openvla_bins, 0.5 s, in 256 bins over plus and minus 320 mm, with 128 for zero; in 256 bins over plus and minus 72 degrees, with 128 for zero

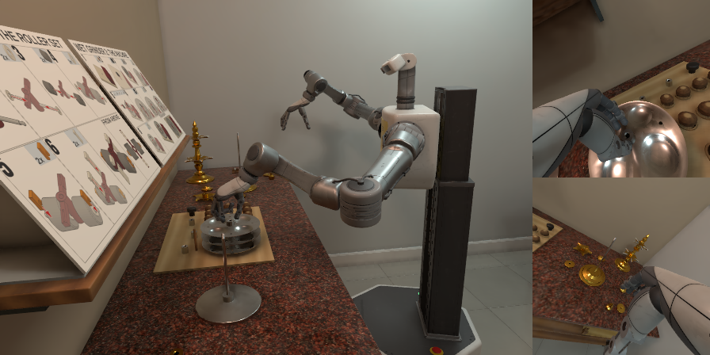R 146 -247 1850, 5 96 27, -97 -1 23, 104, tips 9 -10 133, 25 112 135, 7 113 135, -11 113 131. L -119 125 1225, 2 90 43, 99 -9 14, 28, tips 15 -29 134, 26 -73 136, 7 -74 135, -11 -43 71. Base. Camera 558, -5 -96 -27

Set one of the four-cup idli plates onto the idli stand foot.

128 128 128 128 128 128 255 128 128 128 128 128 128 128 128 128 128 128 128 128 131 130 128 128 128 16 128 128 128 128 129 128 128 131 128 128 128 128 128 128 128
